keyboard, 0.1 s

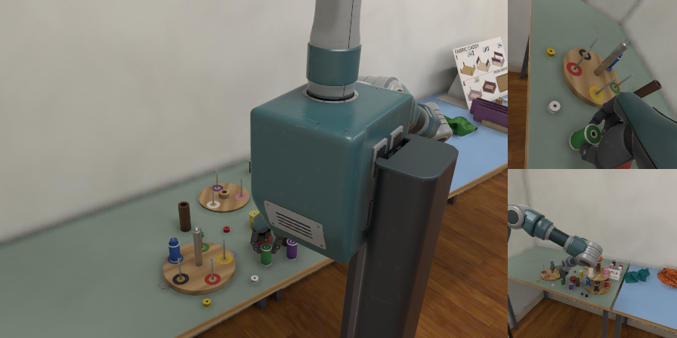R 30 834 1013, 0 100 -1, -100 0 4, 12, tips 15 28 124, 16 67 125, 6 43 71, -10 40 63, -21 39 57. Base. Camera 885, 0 50 87, 100 1 0

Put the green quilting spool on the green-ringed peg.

> a5 r14 w7 x12 ring 0 0 -1
